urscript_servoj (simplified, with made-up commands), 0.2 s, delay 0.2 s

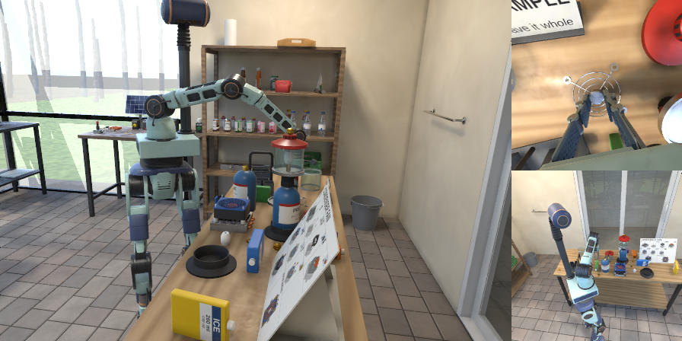R joints -53 69 17 65 -21 49 6, 325 553 32, 1 0 -100, 93 -38 1, 29. Torso joints 444. Base. Camera 1715 -202 573, -90 36 -26, 37 93 3
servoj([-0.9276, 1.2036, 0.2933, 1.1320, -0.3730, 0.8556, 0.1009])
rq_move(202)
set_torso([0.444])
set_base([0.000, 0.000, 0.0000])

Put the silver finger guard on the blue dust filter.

servoj([-0.9123, 1.1117, 0.3062, 1.1812, -0.3586, 0.8991, 0.0947])
rq_move(216)
